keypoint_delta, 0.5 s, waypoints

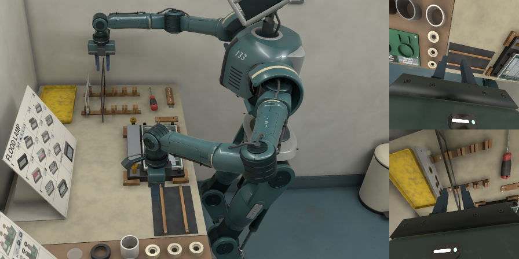R -335 939 1698, 0 100 0, 99 0 13, 30. L -56 946 960, -1 100 0, -11 0 99, 32. Base. Camera 1124, 4 59 81, 100 -7 0

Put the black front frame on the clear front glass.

R495532497 L503492532512501500487501500 B501500500
